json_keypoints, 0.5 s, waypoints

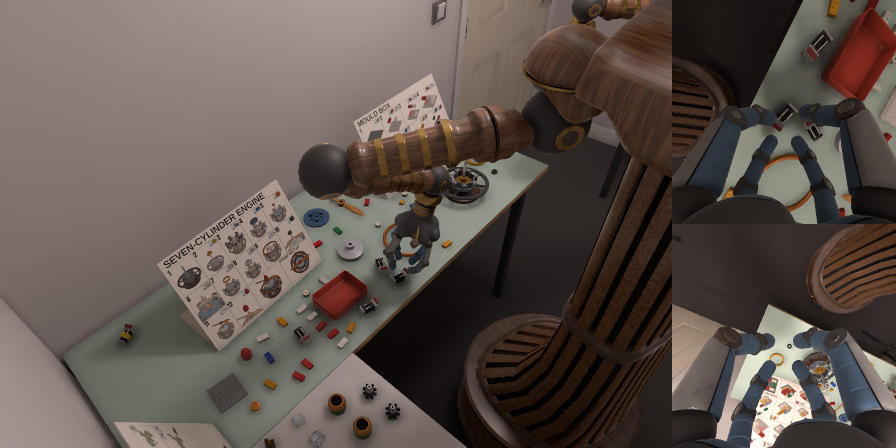R 435 -299 1117, 0 0 -100, 10 100 0, 43, tips 0 -32 179, 32 0 179, 0 31 179, -32 0 179. L 341 394 877, 1 31 -95, 3 95 31, 51, tips 0 42 179, 30 0 179, 0 -28 179, -30 -1 179. Base. Camera -409 981 1965, 64 -32 -70, -52 -85 -9
{"right": {"points": [434.5, -299.0, 1236.6, 431.5, -330.7, 1116.7, 437.7, -267.8, 1116.5], "thumb": [0.0, -31.6, 178.5], "index": [31.7, 0.0, 178.8], "middle": [0.0, 31.2, 178.7], "ring": [-31.7, 0.0, 178.7]}, "left": {"points": [339.9, 356.1, 990.5, 342.1, 427.1, 887.5, 340.1, 360.1, 865.5], "thumb": [0.0, 42.5, 178.6], "index": [29.6, -0.1, 179.2], "middle": [-0.2, -27.7, 178.9], "ring": [-29.5, -0.5, 179.0]}, "base": [0.0, 0.0, 0.000]}

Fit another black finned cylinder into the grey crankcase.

{"right": {"points": [435.0, -299.8, 1236.3, 432.2, -331.1, 1116.3, 437.5, -268.3, 1116.3], "thumb": [0.0, -32.3, 178.8], "index": [32.1, 0.0, 178.9], "middle": [0.0, 31.5, 178.9], "ring": [-32.1, 0.0, 178.9]}, "left": {"points": [340.9, 354.6, 983.2, 343.3, 425.8, 880.4, 341.5, 359.1, 858.2], "index": [29.7, -0.1, 179.2], "middle": [-0.2, -27.6, 178.9], "ring": [-29.6, -0.5, 179.0]}, "base": [0.5, 0.5, 0.000]}
